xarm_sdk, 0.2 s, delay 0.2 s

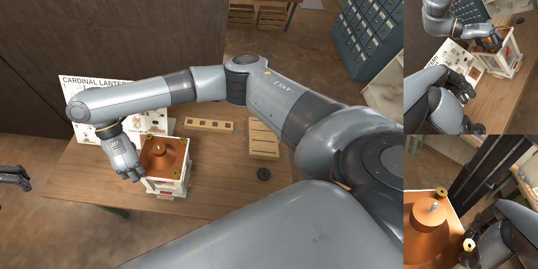R 391 65 1065, 0 0 -100, -100 -6 0, 19, tips 17 26 124, 25 62 125, 6 63 125, -13 40 67. L 385 329 1168, 0 1 -100, -50 87 1, 45, tips 17 -16 123, 26 -77 125, 6 -77 125, -13 -40 66. Base. Head -23 57. Camera 113 -27 1596, 50 -21 -84, -39 -92 0
right.set_servo_cartesian([390.7, 64.8, 1065.3, 180.0, -0.1, -86.7])
right.set_gripper_position(171)
right.move_thumb(16.6, 26.5, 123.5)
right.move_index(24.8, 61.9, 124.7)
right.move_middle(5.6, 62.7, 125.0)
right.move_ring(-13.1, 40.1, 66.7)
left.set_servo_cartesian([384.6, 329.4, 1167.8, 179.6, -0.1, -150.1])
left.set_gripper_position(394)
left.move_thumb(16.9, -16.2, 123.4)
left.move_index(26.3, -77.2, 124.8)
left.move_middle(5.6, -77.2, 124.8)
left.move_ring(-13.1, -40.3, 66.4)
base.move(0.0, 0.0, 0.0)
head.move(-23.0, 57.3)

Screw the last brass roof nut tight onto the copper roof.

right.set_servo_cartesian([390.3, 65.0, 1064.3, 180.2, 0.2, -133.5])
right.set_gripper_position(11)
right.move_thumb(18.5, 43.2, 119.4)
right.move_index(23.9, 55.6, 122.5)
right.move_middle(5.6, 54.3, 121.5)
right.move_ring(-13.1, 40.2, 61.6)
left.set_servo_cartesian([385.2, 329.0, 1167.7, 179.6, -0.1, -150.1])
left.move_thumb(16.8, -16.3, 123.4)
left.move_index(26.8, -77.0, 124.8)
left.move_middle(5.6, -77.1, 124.8)
left.move_ring(-13.3, -40.2, 66.2)
